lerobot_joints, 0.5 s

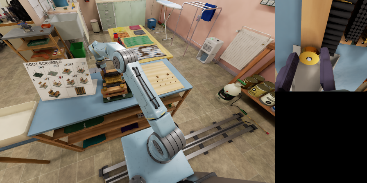R joints -13 54 14 55 -37 85 -109, 692 218 146, 0 0 -100, -94 -33 0, 39. Torso joints 485. Base. Head -19 52. Camera 12 160 666, 59 -20 -78, -32 -95 0
{"j1.pos": -13.0, "j2.pos": 54.2, "j3.pos": 14.4, "j4.pos": 55.3, "j5.pos": -36.9, "j6.pos": 85.1, "j7.pos": -108.5, "grip.pos": 54, "t1.pos": 484.7, "forward.pos": 0.0, "left.pos": 0.0, "turn_left.pos": 0.0, "pan.pos": -18.8, "tilt.pos": 51.6}

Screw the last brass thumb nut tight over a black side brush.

{"j1.pos": -11.1, "j2.pos": 55.8, "j3.pos": 18.6, "j4.pos": 52.7, "j5.pos": -41.6, "j6.pos": 87.4, "j7.pos": -134.4, "grip.pos": 0, "t1.pos": 484.7, "forward.pos": 0.0, "left.pos": 0.1, "turn_left.pos": 0.0, "pan.pos": -18.9, "tilt.pos": 51.6}
